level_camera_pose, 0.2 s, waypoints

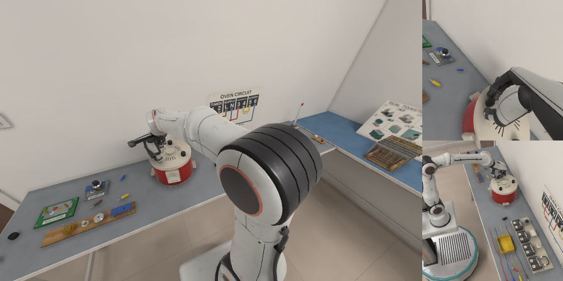R -278 506 519, 1 100 -1, -67 1 75, 32, tips 21 40 177, 34 93 178, 9 94 178, -14 57 94, -31 55 85. Camera 682, 0 61 79, 100 0 0
R430626380501600499433501575032t500500500i500500500m500500500r500500500l500500500

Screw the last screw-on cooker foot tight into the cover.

R430626380501600499420501560033l500500499
